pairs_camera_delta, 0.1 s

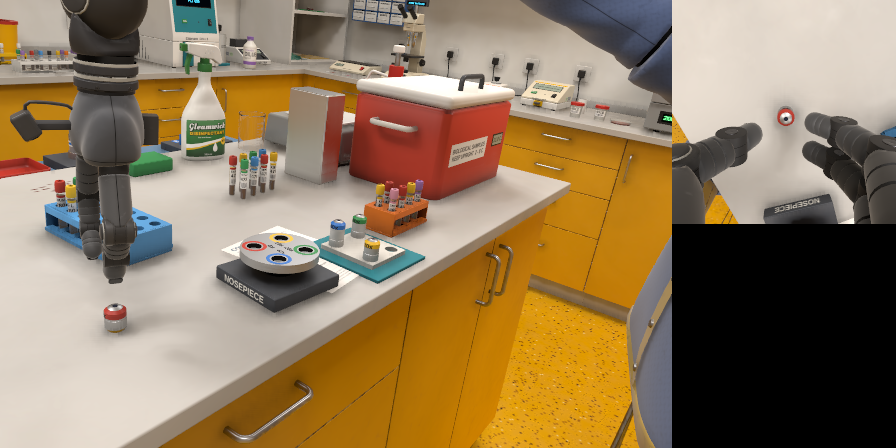R -250 30 625, -12 93 35, -46 -37 81, 39, tips 0 -32 176, 15 29 178, -15 30 178. Base. Camera 380, 10 -93 -36

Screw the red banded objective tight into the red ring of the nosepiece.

position x=+0 y=+4 z=+2 rotation rx=+0.3 ry=+0.6 rz=-1.2 grip=+1 thumb thumb_x=+0 thumb_y=+1 thumb_z=+0 index index_x=+0 index_y=+2 index_z=+0 middle middle_x=+0 middle_y=+2 middle_z=+0 | base forward=+0 left=+0 turn_left=+0.0
